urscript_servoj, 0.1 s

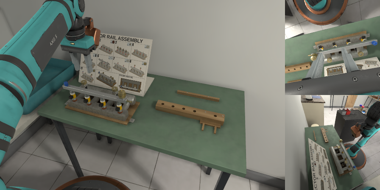R joints -46 -27 108 0 100 16, 271 215 301, 0 0 -100, -49 87 0, 44. Camera 50 -420 671, 48 62 -62, 78 -63 -3
servoj([-0.7996, -0.4767, 1.8807, -0.0022, 1.7391, 0.2847])
rq_move(154)

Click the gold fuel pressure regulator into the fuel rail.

halt
